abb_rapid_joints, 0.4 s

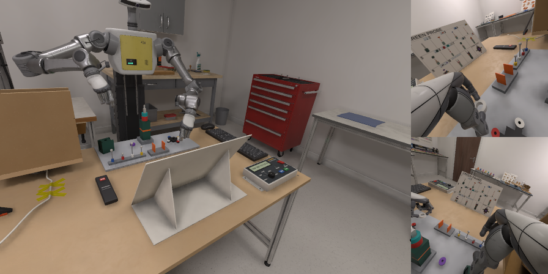R joints 24 68 -29 128 49 -65 62, 586 -303 253, 0 26 -97, 100 0 0, 22, tips 15 24 122, 17 77 123, 7 47 80, -11 43 71. L joints 41 22 -47 81 44 -53 26, 699 18 59, -13 -24 -96, -88 48 0, 14, tips 16 -29 122, 18 -72 123, 7 -47 72, -11 -44 64. Torso joints 721. Base. Camera 1585 -525 557, -70 58 -42, 60 80 10
T_ROB_R: MoveAbsJ [24.3,68.3,-29.1,128.3,48.7,-65.4,62.1], vmax, fine, tool0;
T_ROB_R: g_MoveTo 22.0;
T_ROB_R: Set_thumb [15.4,24.0,121.7];
T_ROB_R: Set_index [17.0,77.3,123.4];
T_ROB_R: Set_middle [6.7,47.1,80.0];
T_ROB_R: Set_ring [-10.8,43.4,71.0];
T_ROB_L: MoveAbsJ [41.1,22.1,-47.0,81.1,43.7,-53.4,26.4], vmax, fine, tool0;
T_ROB_L: g_MoveTo 14.2;
T_ROB_L: Set_thumb [16.1,-28.9,121.8];
T_ROB_L: Set_index [17.7,-71.7,123.2];
T_ROB_L: Set_middle [6.9,-46.9,72.4];
T_ROB_L: Set_ring [-10.7,-44.1,64.0];
Set_torso [720.7];
Set_base [0.0,0.0,0.0];

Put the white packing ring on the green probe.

T_ROB_R: MoveAbsJ [24.3,68.3,-29.2,128.3,48.8,-65.5,62.2], vmax, fine, tool0;
T_ROB_R: g_MoveTo 22.4;
T_ROB_R: Set_thumb [15.8,23.8,121.7];
T_ROB_R: Set_index [16.5,77.4,123.4];
T_ROB_R: Set_middle [6.7,47.5,79.3];
T_ROB_R: Set_ring [-10.8,43.3,70.5];
T_ROB_L: MoveAbsJ [41.1,20.6,-46.8,97.3,32.6,-68.0,45.0], vmax, fine, tool0;
T_ROB_L: g_MoveTo 0.2;
T_ROB_L: Set_thumb [16.1,-36.2,120.6];
T_ROB_L: Set_index [18.7,-65.1,120.7];
T_ROB_L: Set_middle [6.9,-47.5,68.5];
T_ROB_L: Set_ring [-10.7,-45.3,60.4];
Set_base [0.0,0.1,0.0];
